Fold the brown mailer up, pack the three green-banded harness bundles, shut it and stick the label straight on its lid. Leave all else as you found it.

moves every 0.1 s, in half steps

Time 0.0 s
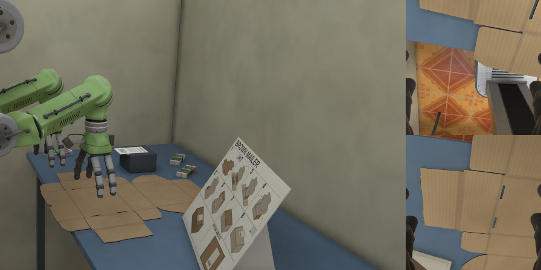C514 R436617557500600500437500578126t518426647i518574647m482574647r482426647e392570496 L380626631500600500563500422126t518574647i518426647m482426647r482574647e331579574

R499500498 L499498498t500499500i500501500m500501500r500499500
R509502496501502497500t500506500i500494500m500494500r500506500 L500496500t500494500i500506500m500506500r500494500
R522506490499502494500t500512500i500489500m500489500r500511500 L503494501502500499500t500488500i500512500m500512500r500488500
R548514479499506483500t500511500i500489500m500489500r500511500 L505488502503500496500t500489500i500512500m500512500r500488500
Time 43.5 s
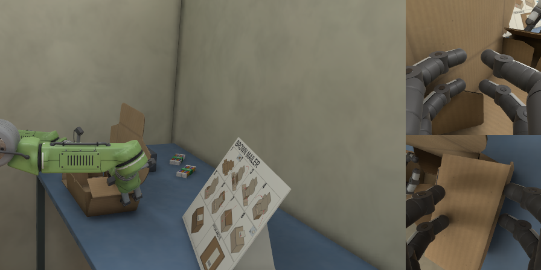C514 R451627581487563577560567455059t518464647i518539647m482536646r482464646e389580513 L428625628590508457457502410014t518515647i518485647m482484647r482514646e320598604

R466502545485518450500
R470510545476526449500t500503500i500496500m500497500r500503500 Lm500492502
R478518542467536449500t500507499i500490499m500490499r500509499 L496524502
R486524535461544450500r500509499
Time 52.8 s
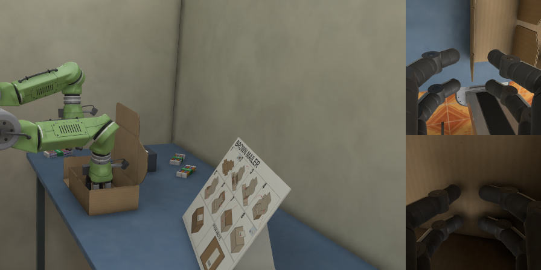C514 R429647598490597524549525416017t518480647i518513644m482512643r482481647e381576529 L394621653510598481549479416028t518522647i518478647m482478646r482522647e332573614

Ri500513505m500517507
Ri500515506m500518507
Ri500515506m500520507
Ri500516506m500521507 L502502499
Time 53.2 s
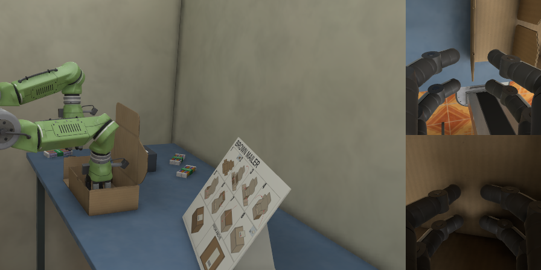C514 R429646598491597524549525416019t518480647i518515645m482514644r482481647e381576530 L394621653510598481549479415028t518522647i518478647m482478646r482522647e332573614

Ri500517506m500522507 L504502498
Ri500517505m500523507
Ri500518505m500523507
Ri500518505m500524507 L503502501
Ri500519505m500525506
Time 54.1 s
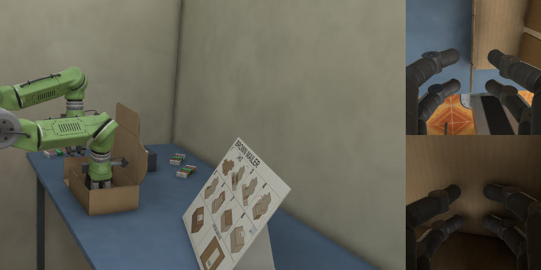C514 R429646599491597524548525416022t518480647i518518646m482517645r482481647e381576530 L397627652506599489552487415028t518522647i518478647m482478646r482522647e333575612

Ri500520504 L508550494t500494500i500506500m500504500r500495500
Ri500521504m500529506 L505540496
Rm500530506 L504524498t500494500i500506500m500504500r500495500
Ri500521504 Lt500494500i500506500m500504500r500495500
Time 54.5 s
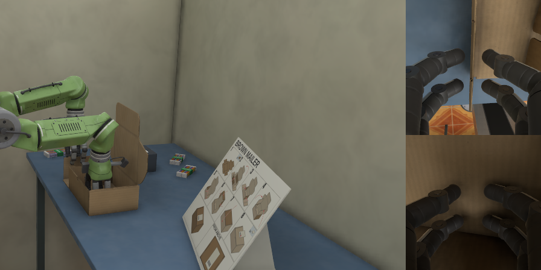C514 R428645599490597524548525416023t518480647i518519646m482517646r482481647e381576530 L397634652506599489552488415015t518515647i518484647m482482646r482517647e333579611

Ri500521504m500530505 Lt500494500i500506500m500504500r500495500
Rm500530505 Lt500494500i500506500m500504500r500495500
Ri500521504m500531505 Lt500494500i500506500m500505500r500495500
Lt500494500i500506500m500505500r500495500
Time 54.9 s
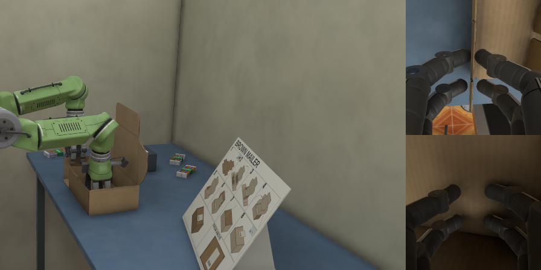C514 R428645599490597524548526416023t518480647i518519646m482518646r482481647e381576530 L397633652506599489552488415001t518508647i518490647m482487646r482511647e333579611

Ri500521504 Li500506499m500505500r500495500
Rm500531505 Lt500499499i500502499m500505500r500495500
Ri500521504 Lt500500499m500505500r500495500
Lt500496498i500505498m500501499r500498499
Rm500532505 Lt500491496i500512495m500507496r500492495
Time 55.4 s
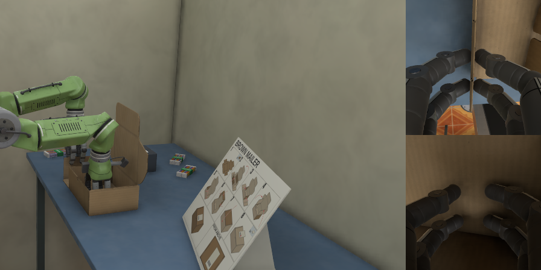C514 R428645599490597524548526416023t518480647i518520646m482518646r482481647e381576530 L397633652506599489552488415001t518508647i518491647m482491647r482507647e333579611

Lt500486494i500519491m500515492r500485492
Lt500484492i500523488m500519490r500481490
Ri500522504 Lt500485493m500518491r500482491
L505498497504500503500r500483491
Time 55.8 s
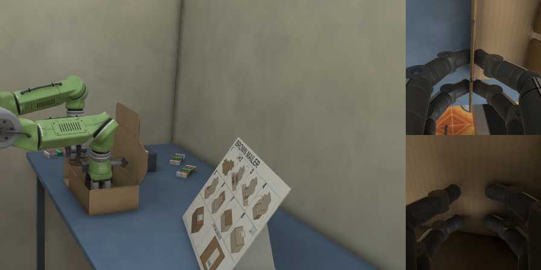C514 R428645599490597524548526416024t518480647i518520647m482518646r482481647e381576530 L397633652507599489552488415000t518505647i518492647m482491646r482505646e333579611

L508490494507500506500i500522489
Rm500533505 L512480488512500507500m500518491
L515472480516500510500
Rm500533504 L520468473522500514500e517492479
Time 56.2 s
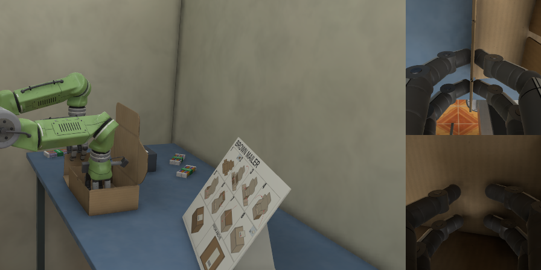C514 R428645599490597524548525416024t518480647i518520647m482519646r482481647e381576530 L399629649501600499552499415000t518505647i518492647m482492646r482505646e334577609

L526466466526500517500e522490476
L530464457531500519500e528488471
L535466448534500521500
L536474445534500521500
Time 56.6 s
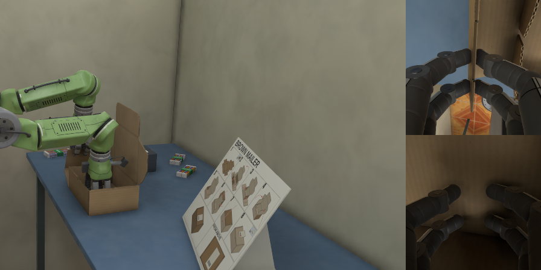C514 R428645599490597524548525416025t518480647i518521647m482519646r482481647e381576530 L404622641487597522550525417000t518506647i518492647m482492646r482505646e340575603

L535482448532500520500
Ri500520504 L529490458526500517500
L520496473516500510500
L508502494502500504500t500492497i500512495m500509496r500491496
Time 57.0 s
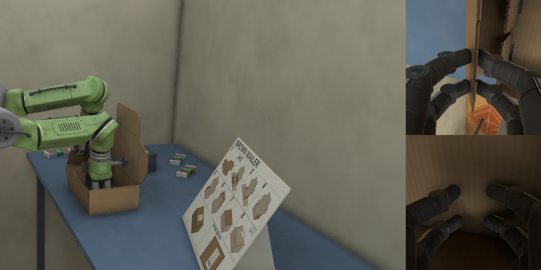C514 R428645599490597524548526416024t518480647i518521647m482519646r482481647e381576530 L408619634478590537547543423000t518506647i518492647m482492645r482506646e347572598

L497504512489500496500t500499500i500501500m500500501r500499500
L486508531480500490500t500501500i500499500m500499500r500501500
L479514543473500484500t500501499i500498500m500498500r500501499
L477516549467500482500t500502499i500498499m500498499r500501499
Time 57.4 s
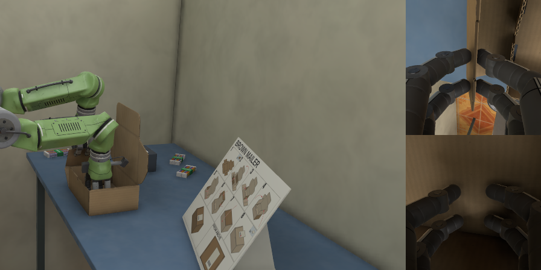C514 R428645599490597524548526416024t518480647i518521647m482519646r482481647e381576530 L404621640486596523550526417002t518508647i518490647m482490646r482508646e342573601

L479512545469500481500t500502499i500498499m500497499r500502499
Ri500519504 L486498531476500487500t500509499i500493499m500492500r500508500
L493480514485500492500t500514500i500488500m500486501r500514501
L508464523488500494500t500505500i500496500m500494501r500506501
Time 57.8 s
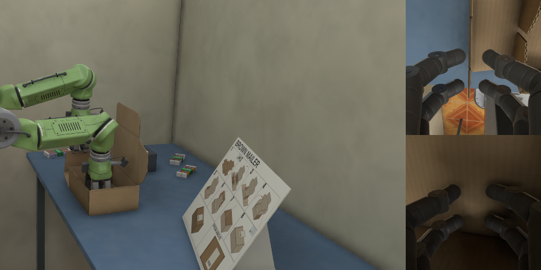C514 R428645599490597524548526416024t518480647i518521647m482519646r482481647e381576530 L401619645496600507552508415021t518519646i518482647m482480646r482517646e337573606

L524464551486500493500t500505500i500494500m500493500r500507500
Rm500532505e497514495 L526472583480500492500t500508500i500492500m500490500r500509500e534450562
L517484605479500488500t500514500i500486500m500485500r500515500
L503504600478500486500t500513500i500486500m500487500r500514500
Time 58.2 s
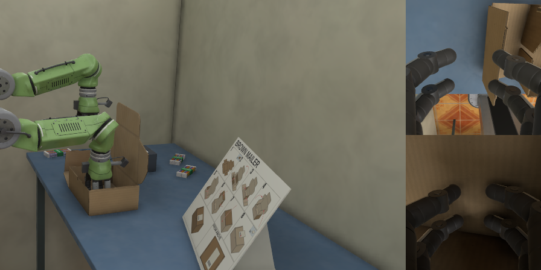C514 R428645599490597524548526416024t518480647i518520647m482519646r482481647e381576530 L404614662503600494552493415041t518529647i518472647m482469646r482528647e343564617

L497532577477500484500i500491500m500493500
L497556546478500486500m500499500
Ri500518504 L503572516481500487500
Rm500531505 L506564499485498492500
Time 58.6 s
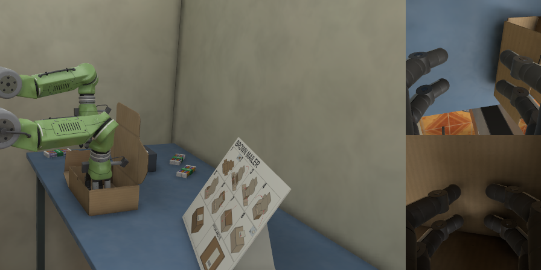C514 R428645599490597524548525416024t518480647i518520647m482519646r482481647e381576530 L404625670513597478550475417052t518534647i518466647m482465646r482534646e343565628

L505536496
L504510498499500498500
hold
hold
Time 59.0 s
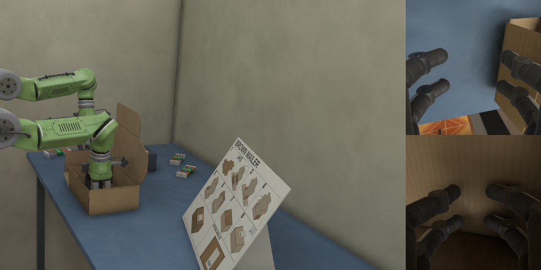C514 R428645599490597524548526416024t518480647i518520647m482519646r482481647e381576530 L404627670514596476550472418052t518534647i518466647m482466646r482534646e343567629

L517518481479500488500
L529534464458502476500e501506530
Ri500518504e497510495 L532546456451502472500e504512536
Re497506495 L530548457455500475500e507514532
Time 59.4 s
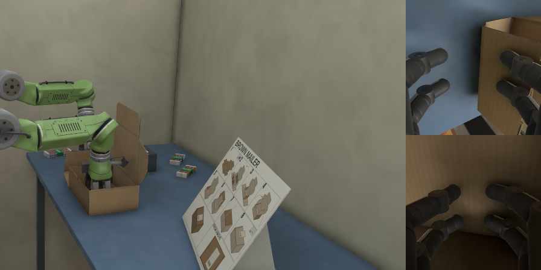C514 R428645599490597524548525416024t518480647i518520647m482519646r482481647e381576530 L409634662528584453542445428052t518534646i518466647m482466646r482534646e343568633

L530544455458500478500
L526538457464500480500
L523522465472498482500
L519506471478498486500
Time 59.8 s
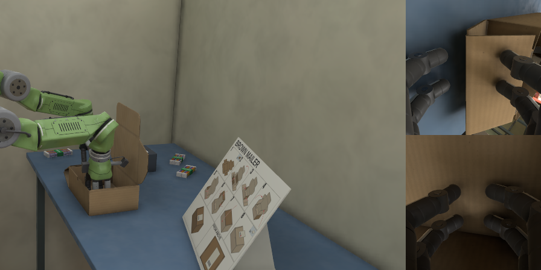C514 R428645599490597524548525416024t518480647i518520647m482519646r482481647e381575530 L414639654538565435534424444052t518534646i518466647m482466646r482534646e346569639

L515482480484500490500
L512468483489500492500
Re496510495 L509462482499500485500r500501501e472530469
L506466475508500474500t500501500i500499500m500499500r500502501
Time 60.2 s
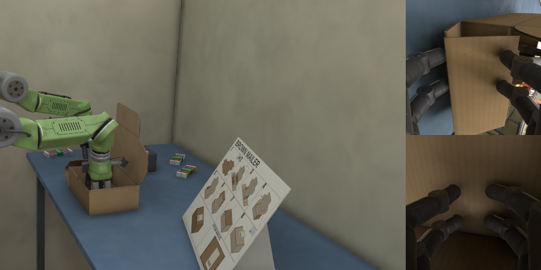C514 R428645599490597524548525416024t518480647i518520647m482519646r482481647e381575530 L416633651544558432526419447053t518534646i518465647m482466646r482535647e344570638

Ri500517504 L504470467520500468500
L507474459530498466500t500502500i500499500m500498500r500501500
L512482450541494470500
L517490448546490476500
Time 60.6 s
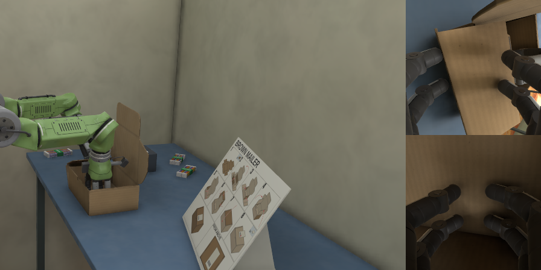C514 R428645599490597524548525416024t518480647i518520647m482519646r482481647e381575530 L417628644557561445512428432059t518536646i518461647m482464646r482536647e332581620

L522498448552484484500i500503499
L522508449554478492500t500499500i500502499m500501500r500499499
L523516456560468500500t500495500i500507499m500507500r500492499
L526522466563460508500t500493499i500509499m500509499r500490498
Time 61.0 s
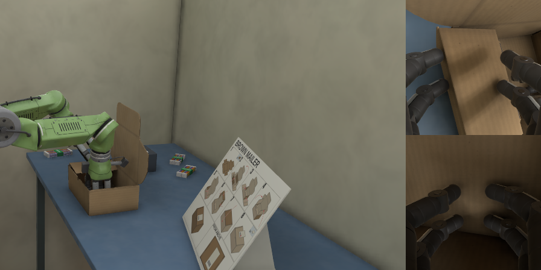C514 R428645599490597524548526416024t518480647i518520647m482519646r482481647e381575530 L422629635567574488524464410054t518533646i518463646m482466646r482533646e319588600

L522526481565454511500t500494499i500510499m500509499r500490499
Rm500532505 L519530493562452510500t500494499i500509499m500509499r500491499
L514532502556454507500t500494499i500508499m500510498r500491499
L512530506547462502500t500493499i500509499m500511498r500491498
